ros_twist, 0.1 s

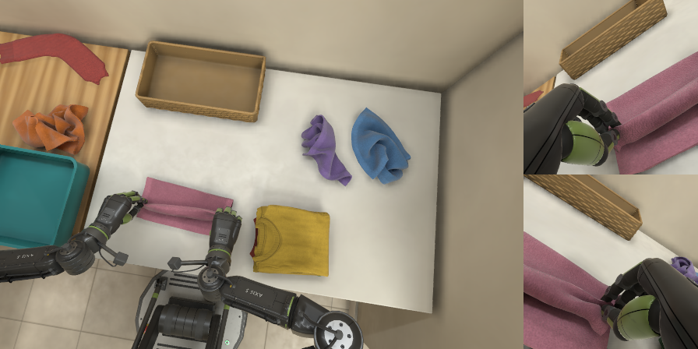R 461 -145 29, 28 11 -95, 96 -7 27, 0, tips 17 48 121, 22 61 127, 3 54 125, -12 50 121, -27 52 109. L 462 104 31, 25 -17 -95, -96 10 -27, 0, tips 17 -50 120, 23 -60 127, 5 -54 124, -12 -49 122, -27 -51 109. Base. Camera 445 -270 897, 19 3 -98, 15 -99 0

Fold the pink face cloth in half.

right_twist: {linear: {x: 0.018, y: 0.000, z: 0.043}, angular: {x: -0.01, y: 0.09, z: -0.04}}
right_gripper: {position: 0.000}
right_thumb: {thumb_x: 0.000, thumb_y: 0.000, thumb_z: 0.000}
right_index: {index_x: 0.000, index_y: 0.000, index_z: 0.000}
right_middle: {middle_x: 0.000, middle_y: 0.000, middle_z: 0.000}
right_ring: {ring_x: 0.000, ring_y: 0.000, ring_z: 0.000}
right_little: {little_x: 0.000, little_y: 0.000, little_z: 0.000}
left_twist: {linear: {x: 0.027, y: -0.005, z: 0.052}, angular: {x: 0.03, y: 0.10, z: 0.04}}
left_gripper: {position: 0.000}
left_thumb: {thumb_x: 0.000, thumb_y: 0.000, thumb_z: 0.000}
left_index: {index_x: 0.000, index_y: 0.000, index_z: 0.000}
left_middle: {middle_x: 0.000, middle_y: 0.000, middle_z: 0.000}
left_ring: {ring_x: 0.000, ring_y: 0.000, ring_z: 0.000}
left_little: {little_x: 0.000, little_y: 0.000, little_z: 0.000}
cmd_vel: {linear: {x: 0.000, y: 0.000}, angular: {z: 0.00}}
